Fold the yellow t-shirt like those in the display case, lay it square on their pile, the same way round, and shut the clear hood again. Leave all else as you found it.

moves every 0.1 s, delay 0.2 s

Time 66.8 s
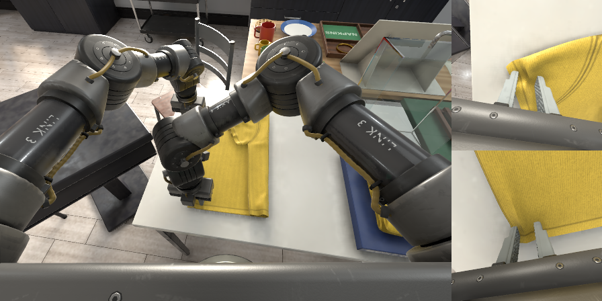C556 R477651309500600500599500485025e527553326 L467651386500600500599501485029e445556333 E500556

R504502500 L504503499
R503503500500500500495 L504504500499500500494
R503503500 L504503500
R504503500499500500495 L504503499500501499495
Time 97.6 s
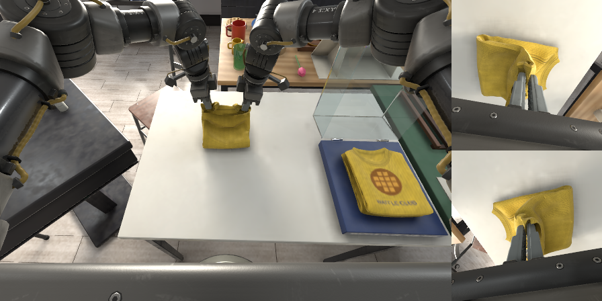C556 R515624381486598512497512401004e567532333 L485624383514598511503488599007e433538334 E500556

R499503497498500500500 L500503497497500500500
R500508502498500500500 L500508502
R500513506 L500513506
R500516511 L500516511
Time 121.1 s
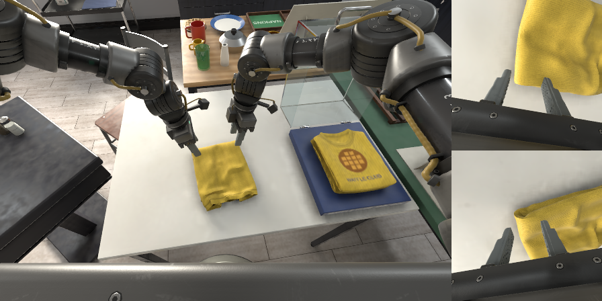C556 R507638359485598489525493403046e564544334 L475639350527596500524493403051e410535330 E500556

R500499500 L501499501
hold
hold
hold
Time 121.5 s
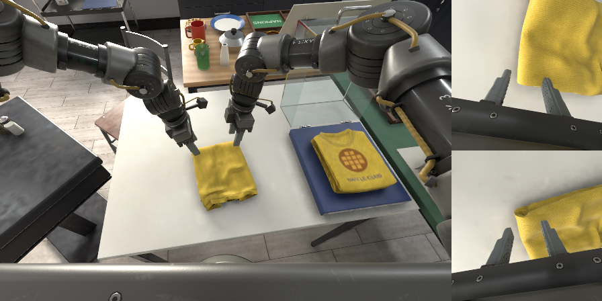C556 R506638359485598489525493403046e563544334 L474638351527596499524493403050e409535330 E500556

hold
hold
R500503501 L500503500
R499509502 L500508500500499500500
R498513502 L500512500
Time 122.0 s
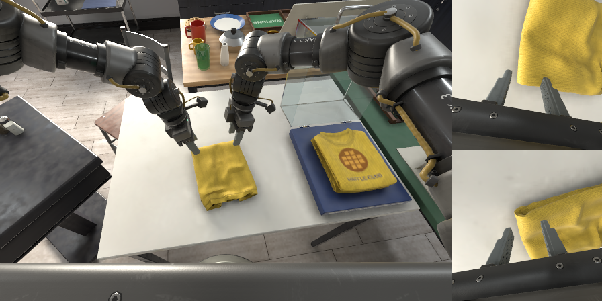C556 R506638359485598489525493403046e563544334 L474638351527596500524493403048e409534330 E500556

R499515501 L500514500
R500514501 L500513500
R500512500 L501510500
R500509499 L501508500
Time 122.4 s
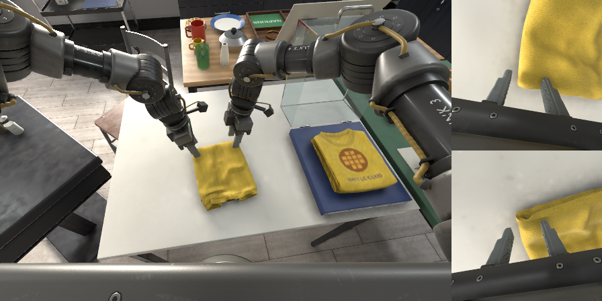C556 R505643360485598489525493403046e562547334 L474643351527596500525493403048e410538330 E500556

R500506499 L501506499
R500505500 L500504500
R500503500 L500502500
R500502499 L500502500
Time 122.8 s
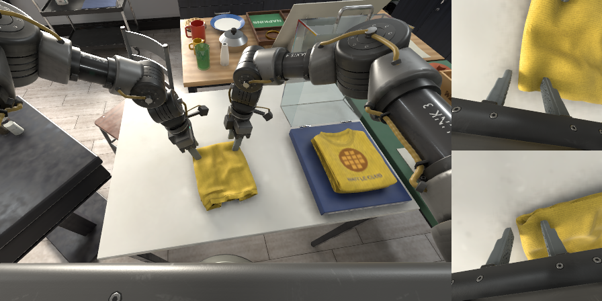C556 R505647359485598489525493403046e561550334 L475646351527596500524493403048e411541331 E500556

R499502499
R499502500 L501502500
R500502500
R500502500 L500502500
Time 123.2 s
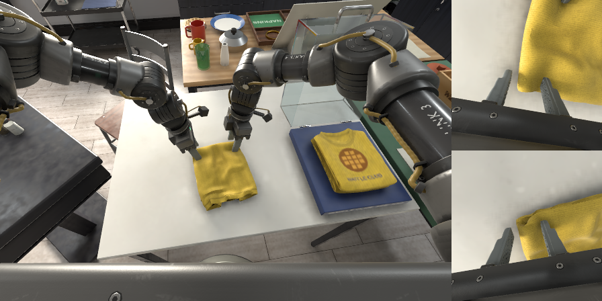C556 R505648359485598489524493403046e561551334 L475647351527596500524493403048e411542331 E500556

R500502500 L500502500
hold
hold
hold
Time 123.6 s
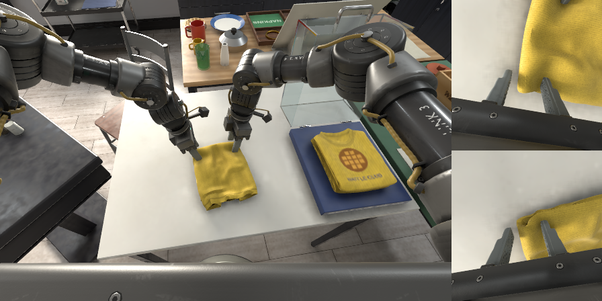C556 R505648359485598489524493403046e560552334 L475648351527596500524493403048e411542331 E500556

R500501500
L500501500
hold
R499501500 L501501500
R499502500 L501501500
hold
R500501499500500500495 L500501499500500500493
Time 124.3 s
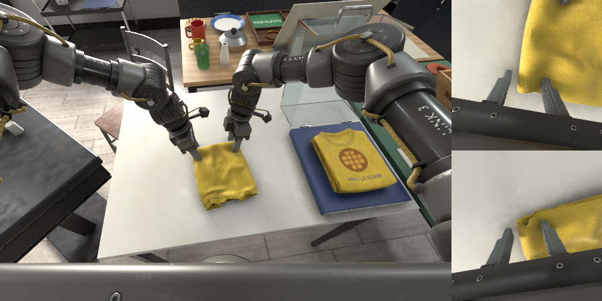C556 R505649359485598489525493403046e560552334 L475648351527596500524493403048e411542331 E500556

hold
R501501498500500500489 L500501498500500500488
R501501497 L501500497
R501501497500500500493 L501500497500500500494
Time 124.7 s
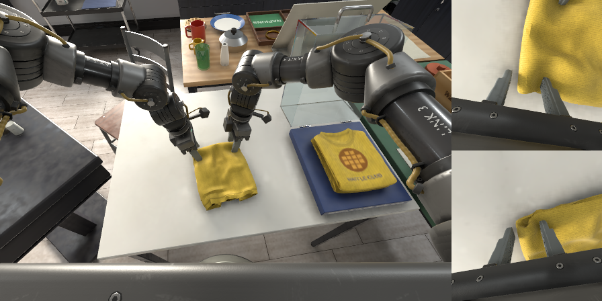C556 R505649359485598489525493403042e560552334 L475648351527596500524493403048e411543331 E500556

R501501497 L501500497
R501501497500501500494 L501501497500500500492
R501501496 L501501496
R501502496500500500493 L501501496500500500494
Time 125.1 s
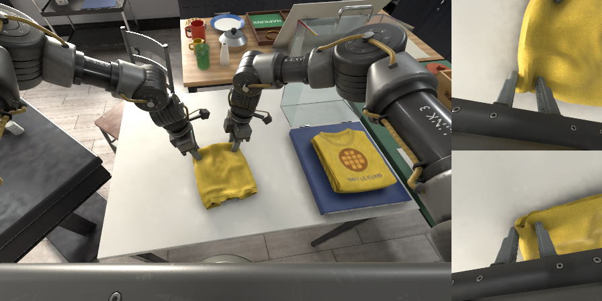C556 R505649358485598489525493403023e561552334 L476648350527596500525493403024e411543331 E500556

R502502496 L501501496
R502501497500500500494 L501501497500500500494
R502501497 L501501497
R501502497500500500494 L501501497500500500494
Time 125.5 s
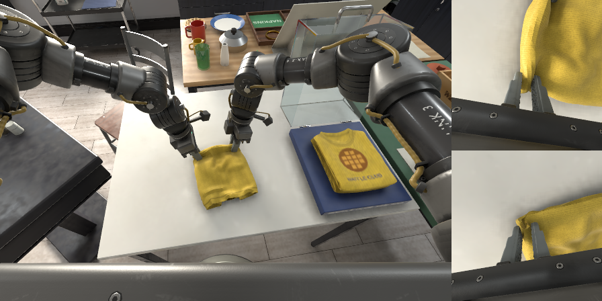C556 R506649356485598489524493403012e562552334 L476648348527596500525493403012e411543331 E500556

R501502497500500500494 L501501497500500500494
hold
hold
hold
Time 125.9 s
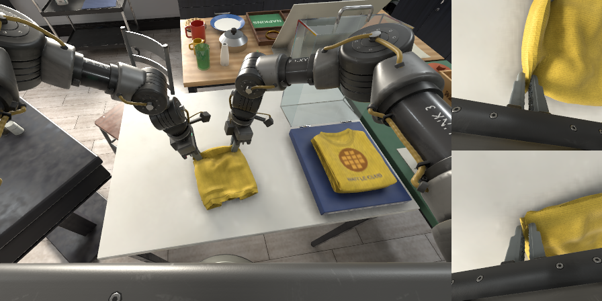C556 R506649356484598490524493403008e563552334 L476648347527596500525493403008e411543331 E500556

L500502499
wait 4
R501500499 L501500500
R501498498 L501498499
R501495498 L501495499
R501492498 L500492498500501501500
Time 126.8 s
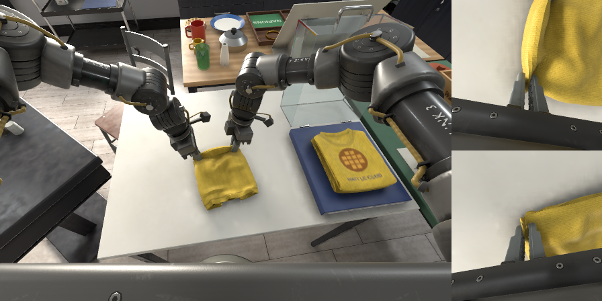C556 R506648355484598489524493403008e564552334 L476648347527596500525493403008e411543331 E500556

R501489497 L501489497
R501488496 L501487497
R501486496501500500500 L501486497501500500500
R501485495 L501486496
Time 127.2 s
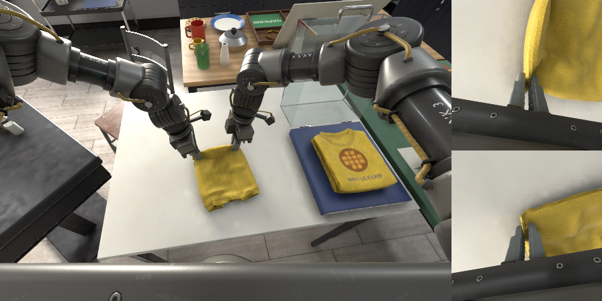C556 R506645354485598489524493403008e565550334 L477645346527596500524493403008e411540331 E500556

R502484494 L502484494501500501500
R502484493 L502483494
R502482493501500500500 L503482492501500501500
R502481492502500500500 L502481492502500501500
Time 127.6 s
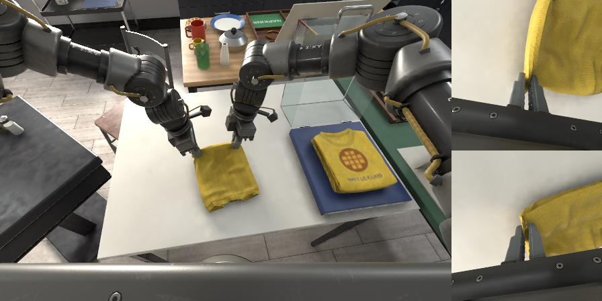C556 R507639352485598490524494403008e568546334 L477638344526597501524495403008e410536330 E500556

R502480490502500501500e509484498 L502480491
R503480490502500501500 L502480490502500500500
R503480490502499500500 L503480489e502482497
R503480490502500500500 L503480489502501501500
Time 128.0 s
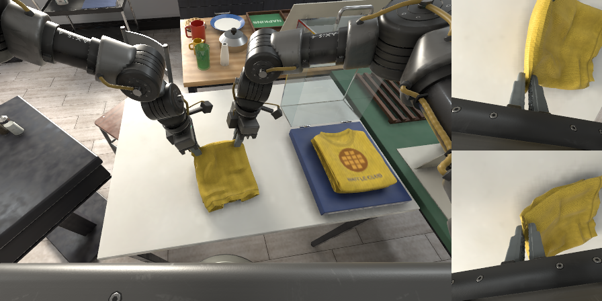C556 R508631348484598493524497403008e572540333 L478630340525597503524497403008e410530329 E500556

R502480489502500501500 L503480490502501501500
R502480489502500501500 L503481489503500501500
R503480490503500501500 L503480490503500501500
R503480490503500501500 L503480490503500501500
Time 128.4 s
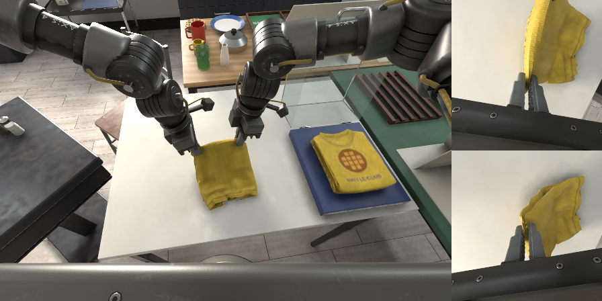C556 R509623344483599496524500403008e576534332 L479623336524597506524501403008e410523328 E500556

R503481490503500500500 L502480490503500500500
R502481491503500500500 L502481490503500501500
R501480491503500501500 L502480491503500501500
R502480491503499501500 L502480492503500501500
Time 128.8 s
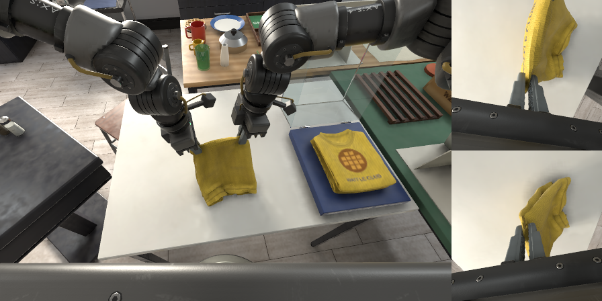C556 R510615340482598501524505403008e579529331 L480615332524597511524505403008e411515326 E500556

R502478493504500501500 L502479493504500501500e506477491
R502478494504500501500 L502478493504500501500e508476490
R501477494504500501500 L502477494504500501500e507476489
R501477495504500501500 L501477495504500501500
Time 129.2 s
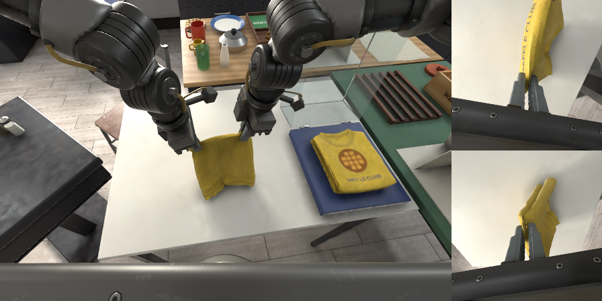C556 R510606337481598506524511404008e582523329 L481606329522596516524511404008e414507323 E500556

R500477497504500501500 L501476497505500501500
R500477499505500501500 L501477499505501501500
R500477501505500501500e503481492 L500477502504500502500
R499477504505500501500e503482492 L499477503504500502500
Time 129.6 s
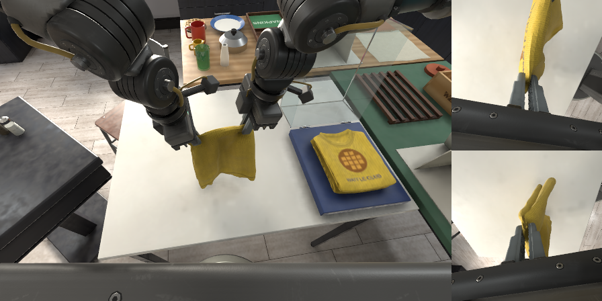C556 R511597335480597511524516404008e584516326 L481597327521595522524517404007e416497318 E500556

R498478505505500501500e503484493 L499478505505500501500
R498478507505500501500e503486493 L498479507505500501500
R497478509505500501500e502486493 L498479509505500501500
R497479510505500502500e502488493 L498479510505500501500
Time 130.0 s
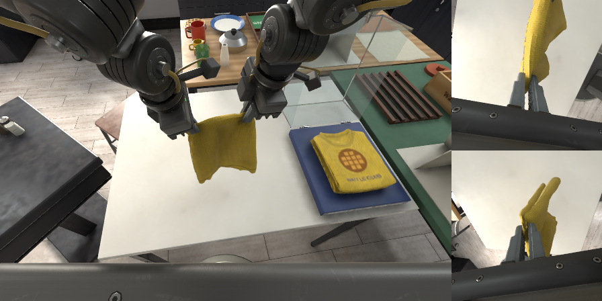C556 R510588336478596518524523406008e585509323 L481588328519594528523523406007e416490313 E500556

R497481510505500502500 L498481510505500501500
R498484509504500501500 L498484510505500501500
R498488508503500500500 L498488508504500501500
R498492505502500500500 L498491505502500501500
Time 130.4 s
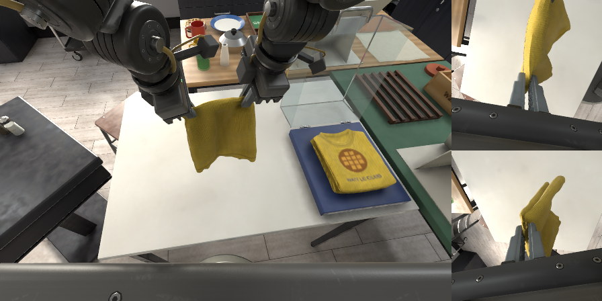C556 R509578341476594526523531408008e586503321 L480578333518592535523531408007e415484308 E500556

R499496503 L499495502
hold
hold
hold
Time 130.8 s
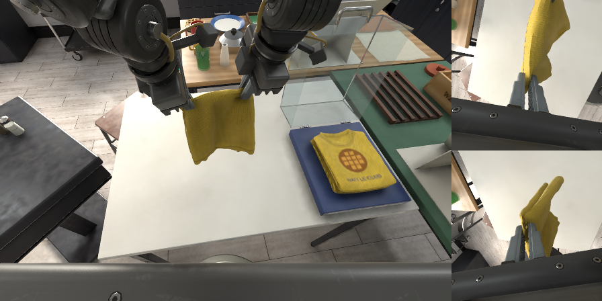C556 R509575343476593528523533408008e586501319 L480575335517591538523534409007e414483306 E500556

hold
hold
hold
hold
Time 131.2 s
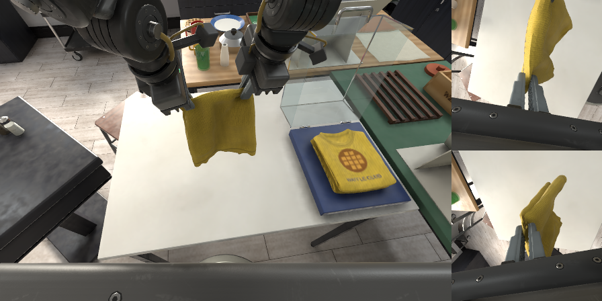C556 R509576343476593528523533408008e586502319 L480575335517591538522534409007e414483306 E500556

hold
hold
L500500500
hold
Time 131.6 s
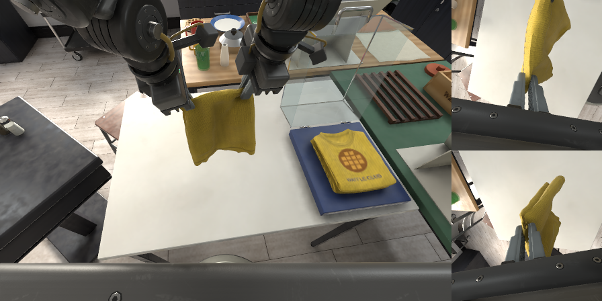C556 R509576343476593528523533408008e586502319 L480575334517591538522534409007e414483306 E500556

hold
B500500496
B500500487
B500500475
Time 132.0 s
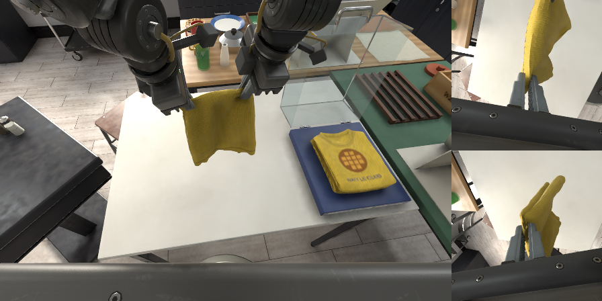C556 R509576343476593528523533408008e586502320 L480575335517591538522534409007e414483306 E500556

L502500500 B500500462
R503499500 B500500451
R503499499501500501500 B500500441
R502500499 B500500433
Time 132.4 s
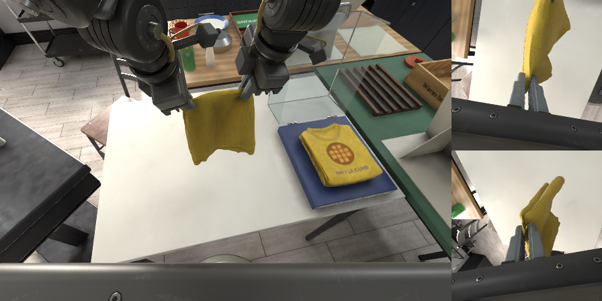C556 R509576343476593528523533408008e586502319 L480575335517591538523534409007e415483306 E500556

L501499499 B500500427
B500500425
B500500424
B500500423
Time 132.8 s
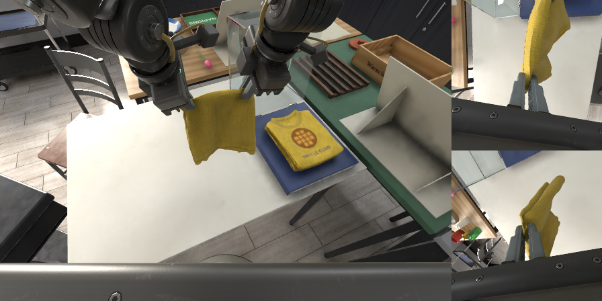C556 R509576343475593528523534409008e584502322 L480575335517591538523534409007e412483304 E500556

B500500426
B500500431
B500500438
B500500447
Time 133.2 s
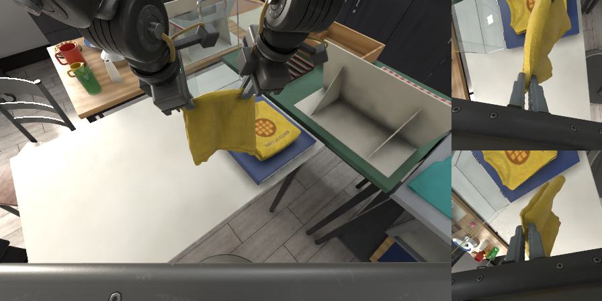C556 R509576343475593528523534409008e584502322 L480575335517591538523534409007e412482304 E500556

B500500457
B500500469
R498499500 B500500482
L498500500 B502500491
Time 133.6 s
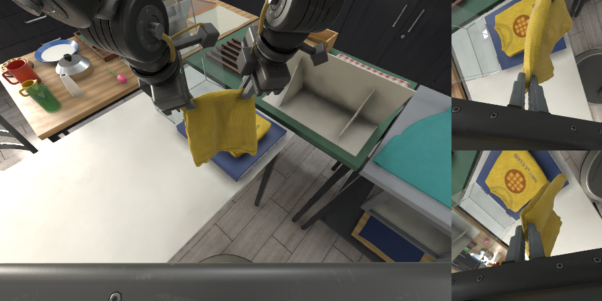C556 R509576343475593528523534409008e585502320 L480575335517591538523534409007e413483305 E500556

B512500487
B524499474
R501502504499500500500 B530499467
B524499474
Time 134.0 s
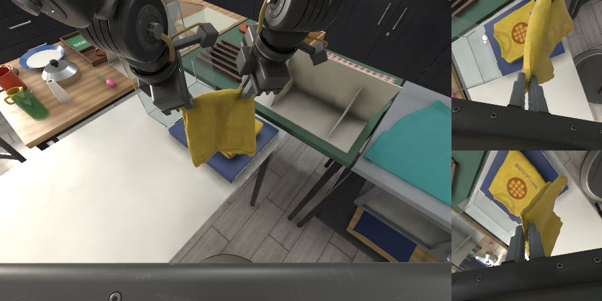C556 R509575343475593529523534409008e587502321 L480575335517591538523534409007e415483307 E500556

B512500488
R498497494
hold
R497496492
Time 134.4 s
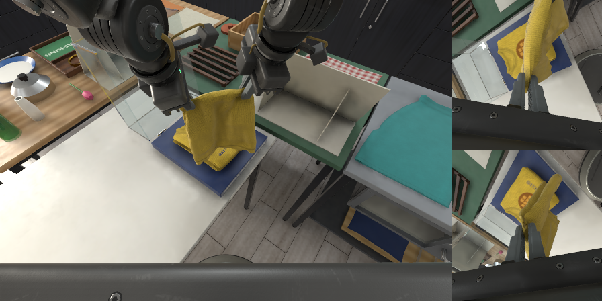C557 R509576342475593527523533408008e585502316 L480576334516592537523533408007e413483303 E500556

hold
L502503506
hold
hold
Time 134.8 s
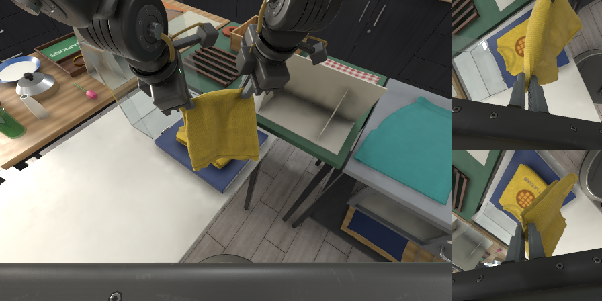C556 R509575343475593528523534409008e587502321 L480575335517591538523534409007e415483308 E500556

hold
hold
hold
hold
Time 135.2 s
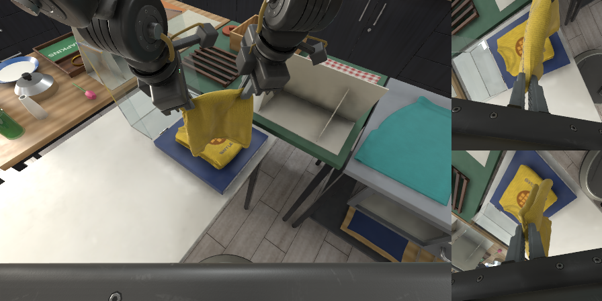C556 R509575343475593528523534409008e586502320 L480575335517591538523534409007e414483307 E500556

hold
hold
hold
hold
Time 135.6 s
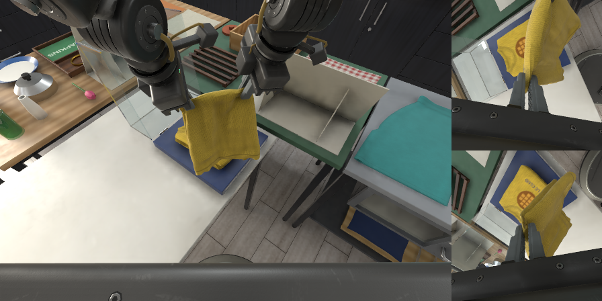C556 R509576343475593528523533409008e586502319 L480575334517591538523534409007e414483306 E500556

hold
hold
hold
hold
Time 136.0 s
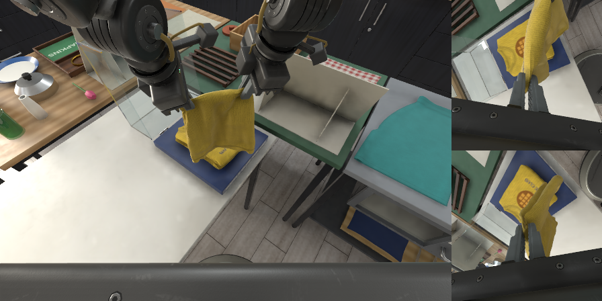C556 R509575343475593528523534409008e586502320 L480575335517591538523534409007e414483306 E500556

hold
hold
hold
hold
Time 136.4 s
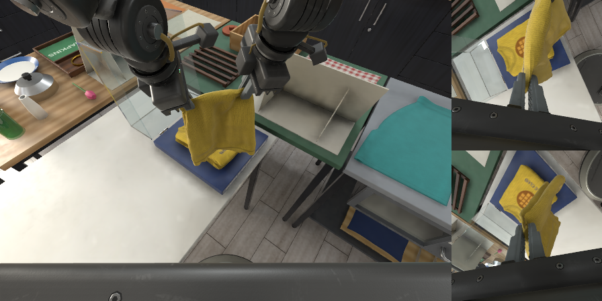C556 R509575343475593528523534409008e586502320 L480575335517591538523534409007e414483306 E500556

hold
hold
hold
hold
